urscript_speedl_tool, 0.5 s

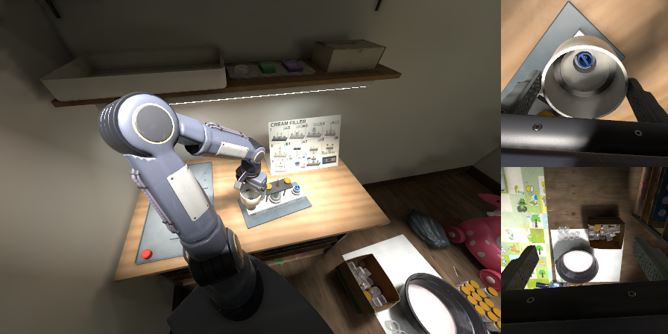R 494 408 -55, 0 100 0, -32 0 95, 110. L 2 576 396, 0 100 0, -84 0 55, 97. Base. Head 43 47. Camera 750, 0 73 68, 100 0 0

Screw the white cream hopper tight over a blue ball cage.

speedl(in_tool([0.000, 0.000, 0.000, 0.00, 0.00, 0.00]), a=5) # right
rq_move(0) # right
speedl(in_tool([0.000, 0.000, 0.000, 0.00, 0.01, 1.65]), a=5) # left
rq_move(51) # left
set_base([0.000, 0.000, 0.000])
set_head([0.00, 0.00])
